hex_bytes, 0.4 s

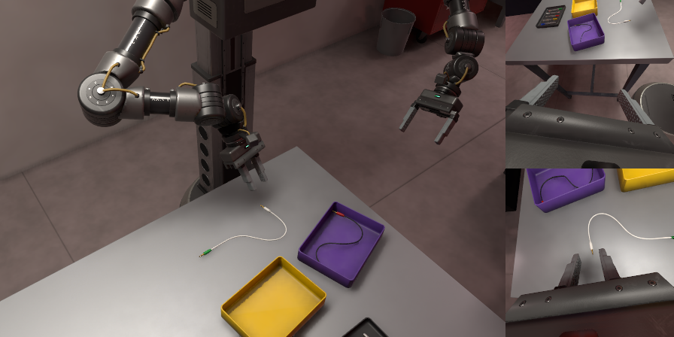R 41 907 843, 43 83 -37, -66 0 -75, 35. L 495 846 984, -52 61 -61, -54 32 78, 110. Base. Camera 995, 2 71 70, 100 -3 0

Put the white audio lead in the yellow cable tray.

7FB80D98C7E87F67F4BAD800800800800800800000800800800
